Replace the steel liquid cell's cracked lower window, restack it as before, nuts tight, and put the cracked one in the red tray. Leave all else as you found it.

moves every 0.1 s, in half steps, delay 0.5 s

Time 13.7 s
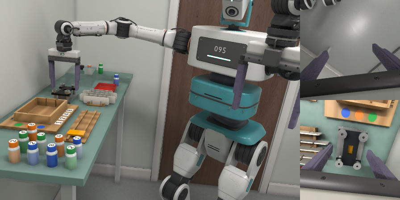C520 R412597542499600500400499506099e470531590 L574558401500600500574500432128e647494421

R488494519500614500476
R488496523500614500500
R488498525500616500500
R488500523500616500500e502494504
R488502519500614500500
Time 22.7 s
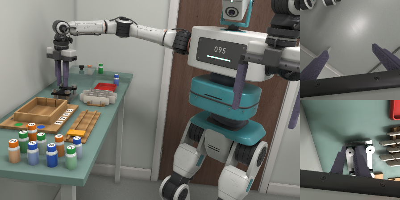C520 R405599554500600500595500468023e470530592 L574558401500600500574500432128e647494421

R500500500500388500500
R500500500500386500500
R500500500500386500500
R500500500500386500500e498496498
R500500500500386500500
R500500500500386500500
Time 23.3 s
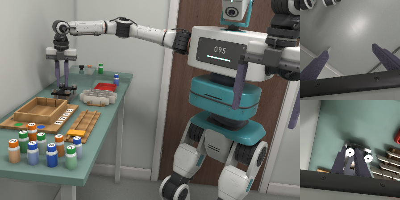C520 R405599554500600500597500526023e470530592 L574558401500600500574500432128e647494421

R500500500500386500500
R500500500500386500500
R500500500500386500500
R500500500500388500500e498496498
R500500500500388500500
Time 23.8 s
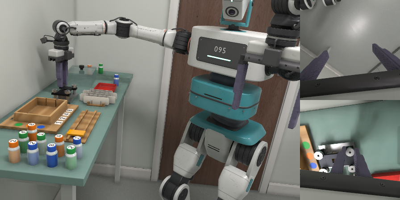C520 R405599554500600500521500598023e470530592 L574558401500600500574500432128e647494421

R500500500500386500500
R500500500500386498500
R500500500500386498500
R500500500500386500500
R500500500500386500500
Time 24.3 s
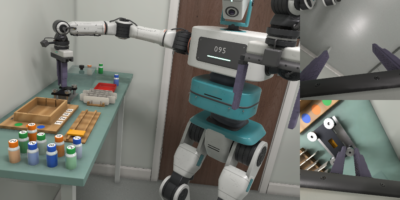C520 R405599554500600500423500564023e470531592 L574558401500600500574500432128e647494421

R500500500500388500500e498496498
R500500500500388500500
R500500500500386500500
R500500500500386500500
R500500500500394500510
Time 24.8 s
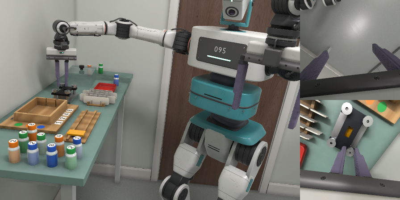C520 R405599554500600500408500461023e470532592 L574558401500600500574500432128e647494421

R500500500500434500500
hold
hold
R500500500500500500500
hold
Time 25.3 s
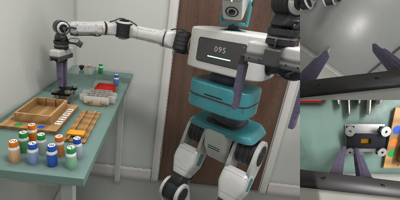C520 R405599554500600500491500400023e470532592 L574558401500600500574500432128e647494421

R500500500500508500500
R500500500500550500500
R500500500500594500500e500490498
R500500500500612500500
R500498500500616500500
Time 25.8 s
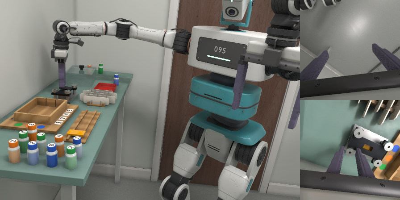C520 R405599554500600500520500402033e470532592 L574558401500600500574500432128e647494421

R500500500500618500500
R500502500500618500500
R500502500500616500500
R500500500500616500500
R500498500500616500500
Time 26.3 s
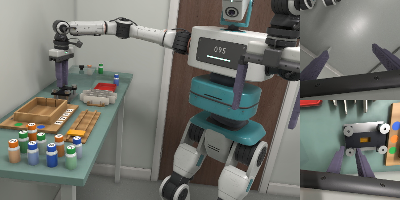C520 R405599554500600500462500407033e470531592 L574558401500600500574500432128e647494421

R500500500500616500500e502492500
R500500500500616500500
R500498498500616500500
R500500500500616500500
R500500500500618500500
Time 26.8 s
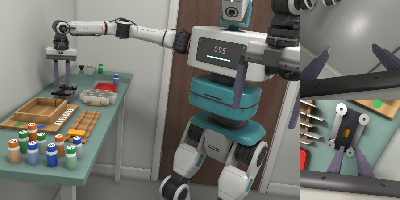C520 R405599554500600500400500494033e470531592 L574558401500600500574500432128e647494421

R500500500500618500500
R500500500502616500500
R500500500502616500500
R500500500500616500500e500494500
R500502500500616500500
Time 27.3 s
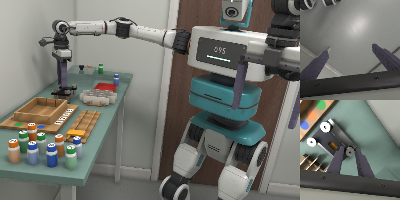C520 R405599554500600500451500587033e470531591 L574558401500600500574500432128e647494421

R500500500500616500500
R500500500502616500500
R500500500502614500500
R500500500500600500500
R500500500500578500467e502492500
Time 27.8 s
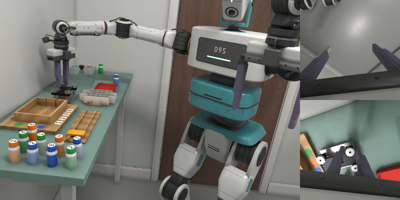C520 R405599554500600500557500582033e470531591 L574558401500600500574500432128e647494421

R500500500500546500500
R500498498500518500500
R500500500
hold
hold
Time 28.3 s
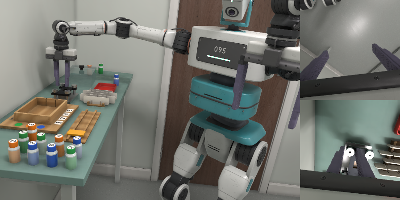C520 R405599554500600500600500498033e470531592 L574558401500600500574500432128e647494421

hold
hold
R500500500500452500500
R500500500500404500500
R500500500500388500500
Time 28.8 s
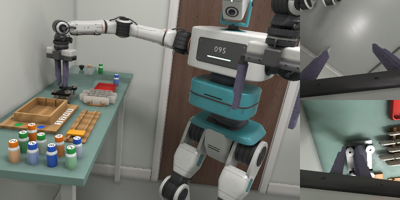C520 R405599554500600500595500469023e470530591 L574558401500600500574500432128e647494421

R500500500500386500500
R500500500500386500500
R500500500500386500500
R500500500500386500500
R500500500500386500500e498494498
R498500500500386500500
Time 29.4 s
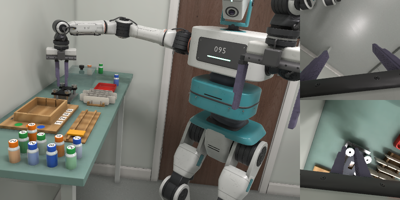C520 R405599554500600500593500536023e470530591 L574558401500600500574500432128e647494421

R498500500500388500500
R498500500500388498500
R498500500500386498500
R498500500500386500500
R498500500498386500500
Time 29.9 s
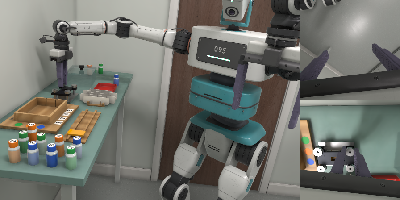C520 R405599554500600500510500599023e470530592 L574558401500600500574500432128e647494421

R500500498498386500500
R500500498498386500500e500494500
R500500498500386500500
R500500498500386500500
R500500498500386500500
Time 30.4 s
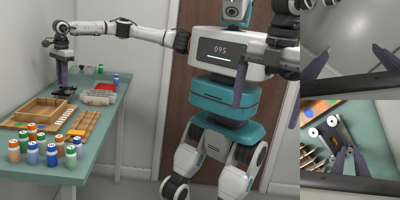C520 R405599554500600500423500564023e470531592 L574558401500600500574500432128e647494421

R500500500500386498500
R500500500500388498500
R500500500500388500500
R500500500500386500500
R500500500500394498510e502496498
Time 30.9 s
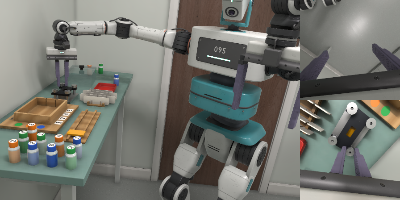C520 R405599554500600500408500461023e470531592 L574558402500600500574500432128e647494421

R500500500500434498500
R500500500500478500500
hold
R500500500500508500500
R500500500500550500500
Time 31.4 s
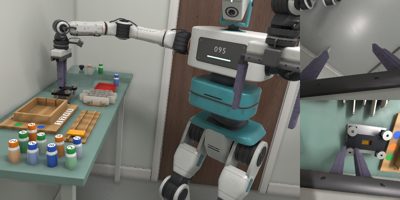C520 R405599554500600500502500400023e470532592 L574558401500600500574500432128e647494421

R500500500500594500500
R500500500500614500500
R500500500500616500500
R502502500500616500500e500494500
R502500500500618500500
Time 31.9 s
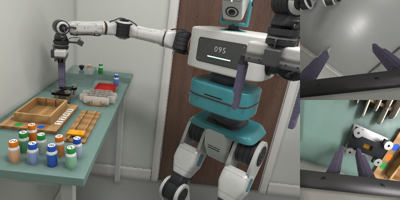C520 R405599554500600500513500401033e470531592 L574558401500600500574500432128e647494421

R500498500500618500500
R500500500500616500500
R500500500500616500500
R500500500500616500500
R500502500500616500500e502492500
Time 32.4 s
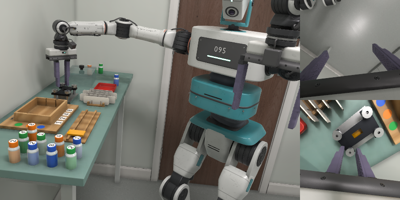C520 R405599554500600500419500442033e470531592 L574558401500600500574500432128e647494421

R500500500500616500500
R498498500500616502500
R500500500500616500500
R500502500500618500500
R500500500502618500500
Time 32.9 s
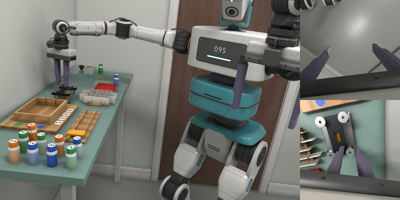C520 R405599554500600500412500548033e470531592 L574558401500600500574500432128e647494421

R500500500500616500500
R500500498500616500500
R500500500500616500500e498494498
R500500500500616500500
R500500500500616500500
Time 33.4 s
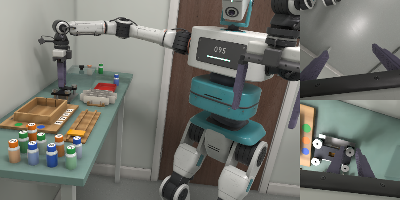C520 R405599554500600500505500600033e470531592 L574558401500600500574500432128e647494421

R500500500502614500500
R500500500502600500500
R500500500500578500467
R500500500500546500500
R500500500500518500500
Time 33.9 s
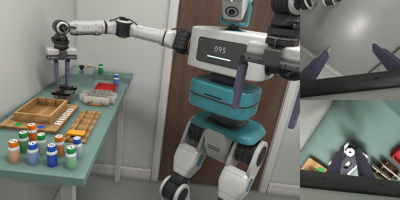C520 R405599554500600499592500539033e470530592 L574558401500600500574500432128e647494421

hold
hold
hold
hold
hold
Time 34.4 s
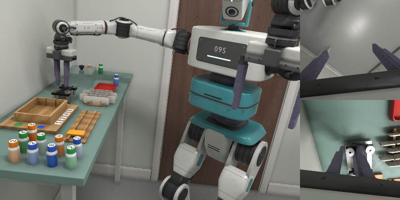C520 R405599554500600500595500469033e470530592 L574558402500600500574500432128e647494421

R500500500500452500500
R500500500500402500500e500496500
R500500500500388500500
R500500500500388500500
R500500500500386500500
R500500500500386498500
R500500500500386498500
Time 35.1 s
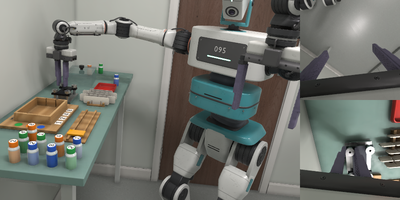C520 R405599554500600500599500483023e470531592 L574558401500600500574500432128e647494421

R500500500500386500500e498496498
R500500500500386500500
R500500500500388500500
R500500500500388500500
R500500500500386500500
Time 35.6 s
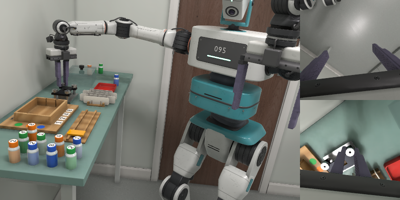C520 R405599554500600500561500579023e470531592 L574558402500600500574500432128e647494421

R500500500500386498500
R500500500500386498500
R500500500500386500500e498494498
R500500500500386500500
R500500498500386500500
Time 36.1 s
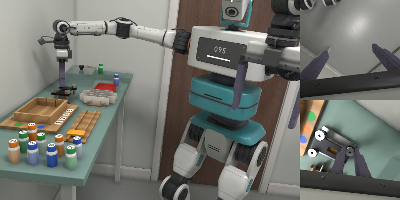C520 R405599554500600500458500591023e470531592 L574558402500600500574500432128e647494421

R500500498500386500500
R500500500500386498500
R500500500500388498500
R500500500500388500500
R500500500500386500500e500498500
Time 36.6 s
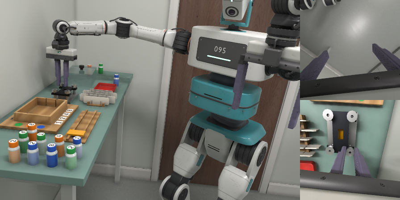C520 R405599554500600500400500504023e470531592 L574558401500600500574500432128e647494421

R500500500500386500500
R500500500500394500510
R500500500500434500500
R500500500500478500500
hold
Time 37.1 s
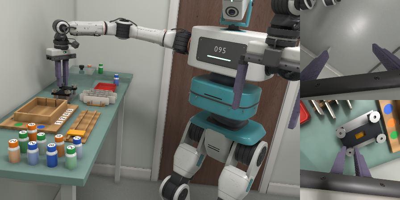C520 R405599554500600500450500414023e470532592 L574558401500600500574500432128e647494421

R500500500500508500500
R500500500500550500500
R500500500500594500500
R500500500500614500500e500490498
R500500500500618500500
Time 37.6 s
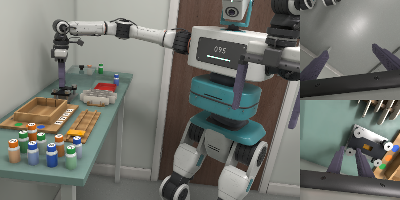C520 R405599554500600500521500402033e470532592 L574558401500600500574500432128e647494421

R500498500500616500500
R500500500500616500500
R500500500500616500500
R500500500500616500500
R500500500500616500500
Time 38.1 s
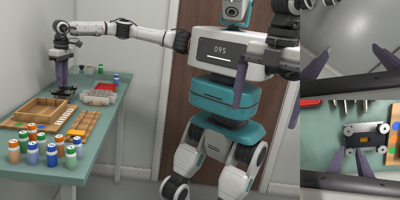C520 R405599554500600500462500408033e470531592 L574558401500600500574500432128e647494421

R500500500500616500500
R500500500500618500500e498494498
R500500500500618500500
R500500498500616502500
R500502500500616500500
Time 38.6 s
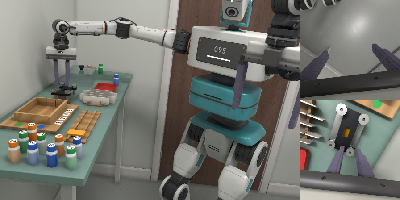C520 R405599554500600500400500494033e470531591 L574558401500600500574500432128e647494421

R500500500500616500500
R500500500500616500500
R500500500500616500500e500496500
R500500500502618500500
R500498500502618500500
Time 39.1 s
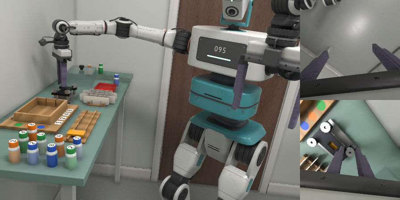C520 R405599554500600500451500587033e470531592 L574558401500600500574500432128e647494421

R500500500500616500500
R500500500500616500500
R500500500500614500500e502494500
R500500500500598500500
R500500500500578500467
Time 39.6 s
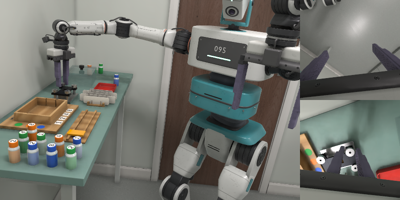C520 R405599554500600500558500582033e470530591 L574558401500600500574500432128e647493421

R500500500500546500500
R500500500500518500500
hold
hold
hold
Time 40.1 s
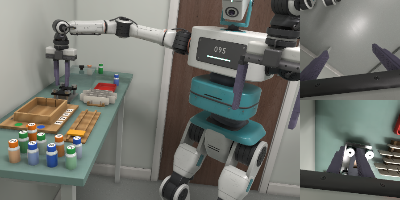C520 R405599554500600500599500490033e470530592 L574558401500600500574500432128e647494421

hold
R500500500500452500500
R500500500500402500500
R500500500500388500500
R500500500500388500500
R500500500500386500500e502492500
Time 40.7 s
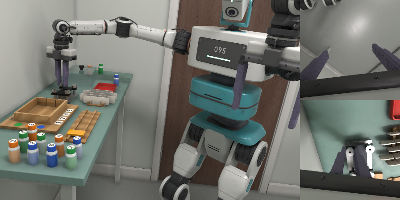C520 R405599554500600500595500469023e470530592 L574558401500600500574500432128e647494421

R500500500500386500500
R500500500500386500500
R500500500500386500500
R500500500500386500500
R500500500500386500500
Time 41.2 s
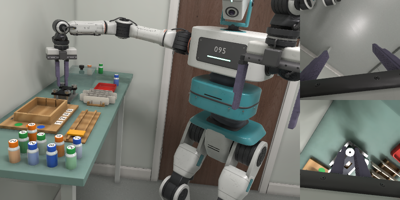C520 R405599554500600500583500555023e470531592 L574558401500600500574500432128e647494421

R500500500500386500500
R500500500500386500500
R500500500500386500500
R500500500500388500500e500496500
R500500500500388500500
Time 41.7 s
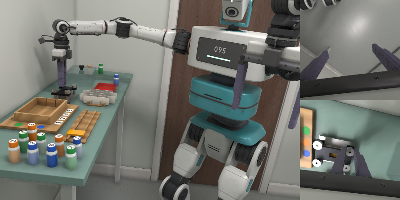C520 R405599554500600500500500600023e470530592 L574558401500600500574500432128e647494421

R500500498500386500500
R500500498500386498500
R500500498500386498500
R500500498500386500500
R500500500500386500500e500496500
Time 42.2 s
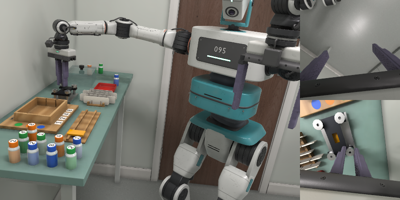C520 R405599554500600500407500536023e470531592 L574558401500600500574500432128e647494421

R500500500500386498500
R500500500500386498500
R500500500500388500500
R500496500500396500500
R500496500500434500500
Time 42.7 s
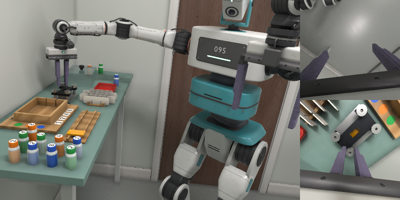C520 R405599554500600500425500434023e470532592 L574558402500600500574500432128e647494421

hold
hold
R500500500500500500500
hold
hold
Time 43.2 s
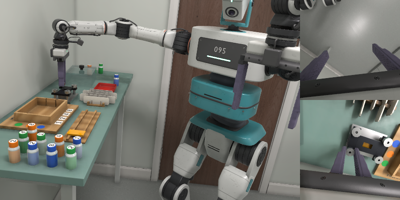C520 R405598554500600500510500401023e470532592 L574558401500600500574500432128e647494421

R500492500
R502482502500508500500
R507478517500546500500
R513478537500588500500
R523484564500608500500
R530492581500614500500
R528500578500616500500
R525508566500616498500
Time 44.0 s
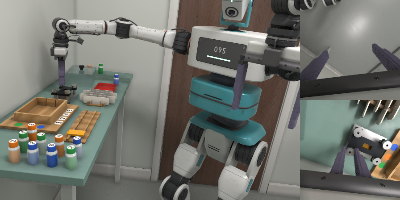C520 R405596554500600500518500402023e470531592 L574558401500600500574500432128e647494421

R522528554500614498500
R516550545500614500500
R510558529500616500500
R505554514500616500500
R502542504502612500500
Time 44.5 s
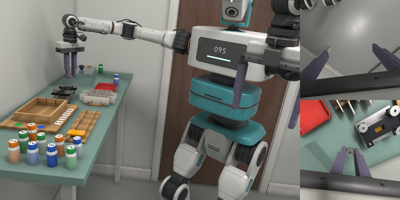C520 R411593571499600500428499431023e477534607 L574558402500600500574500432128e647494421

R500530500500602500500
R500522500500564500500
R500516500500522502511
R500510498
hold
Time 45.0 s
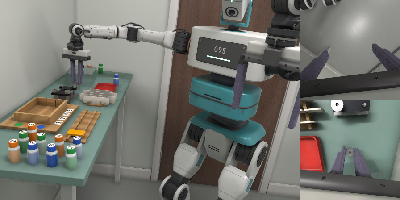C520 R415605581500600500406500534023e483538614 L574558402500600500574500432128e647494421

hold
hold
hold
hold
hold
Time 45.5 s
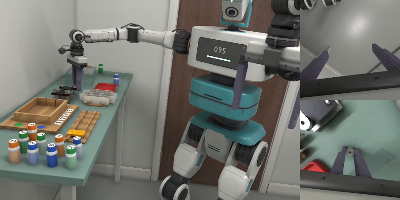C520 R415611581500600500434500575023e483538614 L574558401500600500574500432128e647494421

R500484500
R500466500500508500500
R501442492500546500500
R502428478500588498500
R501436458500608498500
R503456442500614500500
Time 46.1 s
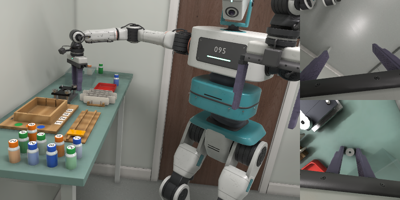C520 R415611581500600500433500574034e483538614 L574558401500600500574500432128e647494421

R504478422502612500500
R506494406502608498500
R506500396500606500500e470488447
R506500394500608500500e470486443
R506500394500612500500e471488437
